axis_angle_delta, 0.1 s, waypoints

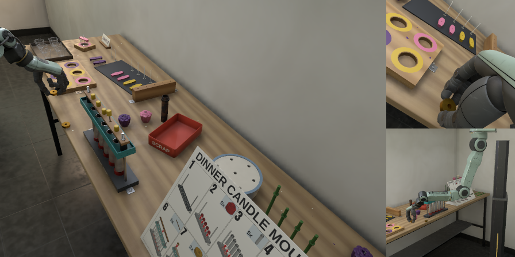R 605 214 68, 0 1 -100, 92 -39 0, 20, tips 20 35 149, 31 73 150, 8 75 150, -13 48 75. Base. Camera 41 -715 689, 71 35 -61, 52 -85 11

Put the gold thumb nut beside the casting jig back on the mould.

position: -1.5 -7.8 6.6; rotation: -0.55 0.07 -0.83 1.0; gripper: 0.5; thumb: 0.1 1.9 -0.5; index: -0.2 -0.9 -0.2; middle: 0.0 -1.1 -0.4; ring: 0.0 0.1 -0.5
base: -0.1 0.0 0.0
